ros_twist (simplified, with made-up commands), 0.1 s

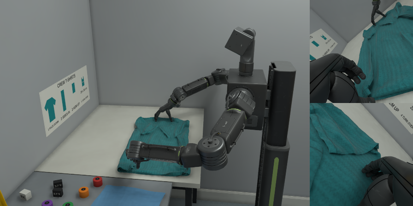R 520 -297 12, 2 0 -100, 98 18 2, 81, tips 13 -10 103, 17 89 104, 3 90 105, -11 90 102, -23 88 86. L 496 323 71, 13 -27 -95, -41 86 -30, 35, tips 13 -16 104, 18 -63 105, 3 -63 105, -10 -63 102, -23 -65 92. Base. Camera 105 1427 775, 25 -91 -34, -97 -25 -3

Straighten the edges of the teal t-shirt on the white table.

right_twist: {linear: {x: 0.000, y: 0.000, z: 0.000}, angular: {x: 0.00, y: 0.00, z: 0.00}}
right_gripper: {position: 0.081}
right_thumb: {thumb_x: 0.000, thumb_y: 0.000, thumb_z: 0.000}
right_index: {index_x: 0.000, index_y: 0.000, index_z: 0.000}
right_middle: {middle_x: 0.000, middle_y: 0.000, middle_z: 0.000}
right_ring: {ring_x: 0.000, ring_y: 0.000, ring_z: 0.000}
right_little: {little_x: 0.000, little_y: 0.000, little_z: 0.000}
left_twist: {linear: {x: 0.000, y: 0.000, z: 0.000}, angular: {x: 0.00, y: 0.00, z: 0.00}}
left_gripper: {position: 0.034}
left_thumb: {thumb_x: 0.000, thumb_y: 0.000, thumb_z: 0.000}
left_index: {index_x: 0.000, index_y: 0.000, index_z: 0.000}
left_middle: {middle_x: 0.000, middle_y: 0.000, middle_z: 0.000}
left_ring: {ring_x: 0.000, ring_y: 0.000, ring_z: 0.000}
left_little: {little_x: 0.000, little_y: 0.000, little_z: 0.000}
cmd_vel: {linear: {x: 0.000, y: 0.000}, angular: {z: 0.00}}
